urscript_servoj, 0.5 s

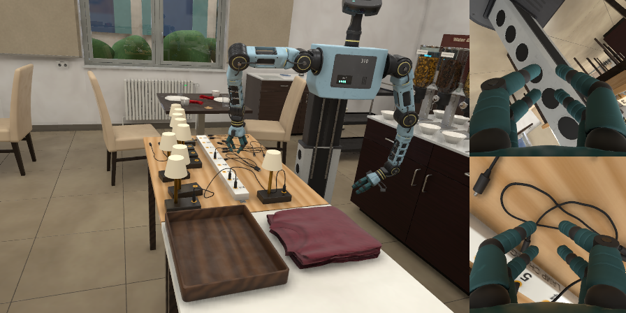R joints -6 95 -114 107 107 25 -79, -111 -463 865, -9 6 -99, 55 83 -1, 26, tips 18 -21 131, 19 21 131, -19 21 131, -19 -20 131. L joints -5 33 -98 33 7 51 -146, -27 223 667, -10 -77 -63, 66 -53 53, 17, tips 19 17 131, 19 -17 131, -19 -16 131, -19 17 131. Torso joints 862. Base. Camera 1550 -751 1465, -92 16 -36, 14 99 7
servoj([-0.0983, 1.6590, -1.9894, 1.8641, 1.8682, 0.4375, -1.3748]) # right
rq_move(196) # right
set_thumb([0.018, -0.021, 0.131]) # right
set_index([0.019, 0.021, 0.131]) # right
set_middle([-0.019, 0.021, 0.131]) # right
set_ring([-0.019, -0.020, 0.131]) # right
servoj([-0.0953, 0.5750, -1.7070, 0.5688, 0.1252, 0.8849, -2.5491]) # left
rq_move(216) # left
set_thumb([0.019, 0.017, 0.131]) # left
set_index([0.019, -0.017, 0.131]) # left
set_middle([-0.019, -0.016, 0.131]) # left
set_ring([-0.019, 0.017, 0.131]) # left
set_torso([0.862])
set_base([0.000, 0.000, 0.0000])

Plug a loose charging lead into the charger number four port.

servoj([-0.0006, 1.7177, -1.8848, 2.0099, 2.0091, 0.1562, -1.1238]) # right
set_thumb([0.018, -0.021, 0.132]) # right
set_ring([-0.019, -0.021, 0.131]) # right
servoj([-0.0951, 0.5762, -1.7071, 0.5712, 0.1252, 0.8831, -2.5488]) # left
rq_move(215) # left
set_thumb([0.019, 0.016, 0.131]) # left
set_middle([-0.019, -0.017, 0.131]) # left
set_base([0.000, 0.000, 0.0002])
